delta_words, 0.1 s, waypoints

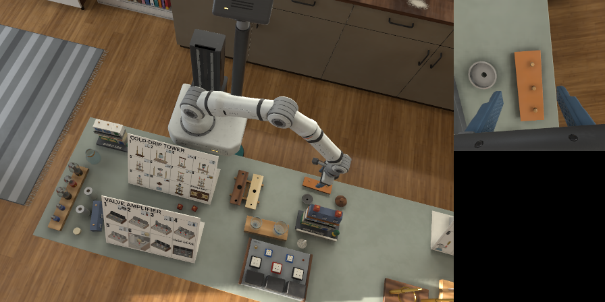R 487 1614 567, -13 99 4, 30 0 95, 70. Base. Camera 2474, 2 92 40, 100 -3 0

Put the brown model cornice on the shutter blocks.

R down 8 near 2 tipaway 0 close 4 B500500500
